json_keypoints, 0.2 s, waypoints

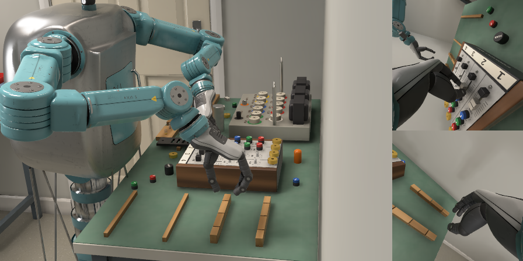R 486 -331 133, -1 0 -100, 100 0 -1, 30, tips 15 24 124, 24 69 126, 6 69 125. L 397 21 95, 47 0 -88, 0 100 0, 2, tips 16 -34 123, 17 -58 125, 7 -45 63. Base. Camera 675 -1302 643, -23 90 -36, 97 23 -6
{"right": {"points": [486.3, -330.7, 253.3, 460.6, -330.5, 133.5, 510.5, -330.8, 133.2], "thumb": [14.8, 24.2, 124.3], "index": [23.6, 69.3, 125.8], "middle": [6.4, 68.8, 124.9]}, "left": {"points": [340.4, 21.5, 200.4, 397.1, 32.3, 94.6, 397.0, 10.1, 94.6], "thumb": [15.8, -34.4, 123.3], "index": [16.5, -58.2, 124.9], "middle": [6.7, -45.1, 62.7]}, "base": [0.0, 0.0, 0.000]}

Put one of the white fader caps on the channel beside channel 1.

{"right": {"points": [486.4, -330.9, 253.1, 460.8, -330.7, 133.2, 510.6, -330.9, 132.9], "thumb": [15.0, 24.3, 124.3], "index": [23.5, 70.0, 125.7], "middle": [6.6, 68.7, 124.7]}, "left": {"points": [340.3, 20.5, 195.4, 396.9, 30.2, 89.6, 396.8, 10.2, 89.6], "thumb": [17.3, -45.1, 119.7], "index": [17.5, -47.6, 121.0], "middle": [6.7, -44.6, 63.0]}, "base": [0.0, -0.1, 0.000]}
